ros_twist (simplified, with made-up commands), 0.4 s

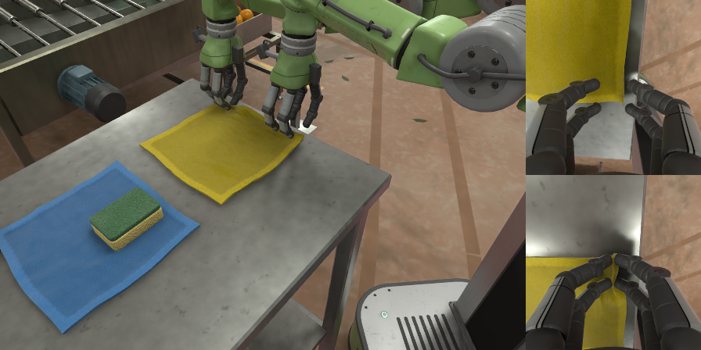R 554 -358 867, 5 5 -100, -72 -69 -7, 0, tips 18 -7 147, 18 8 147, -18 8 147, -18 -9 147. L 422 -224 892, 5 5 -100, -73 -68 -7, 34, tips 18 25 147, 18 -25 147, -18 -24 147, -18 25 147. Camera 511 403 1358, -3 -72 -69, -100 7 -2

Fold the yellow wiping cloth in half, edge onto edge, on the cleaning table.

right_twist: {linear: {x: 0.000, y: 0.000, z: 0.000}, angular: {x: 0.00, y: 0.00, z: 0.00}}
right_gripper: {position: 0.000}
right_thumb: {thumb_x: 0.000, thumb_y: 0.000, thumb_z: 0.000}
right_index: {index_x: 0.000, index_y: 0.000, index_z: 0.000}
right_middle: {middle_x: 0.000, middle_y: 0.000, middle_z: 0.000}
right_ring: {ring_x: 0.000, ring_y: 0.000, ring_z: 0.000}
left_twist: {linear: {x: -0.006, y: -0.008, z: -0.041}, angular: {x: 0.00, y: 0.00, z: -0.02}}
left_gripper: {position: 0.034}
left_thumb: {thumb_x: 0.000, thumb_y: 0.000, thumb_z: 0.000}
left_index: {index_x: 0.000, index_y: 0.000, index_z: 0.000}
left_middle: {middle_x: 0.000, middle_y: 0.000, middle_z: 0.000}
left_ring: {ring_x: 0.000, ring_y: 0.000, ring_z: 0.000}
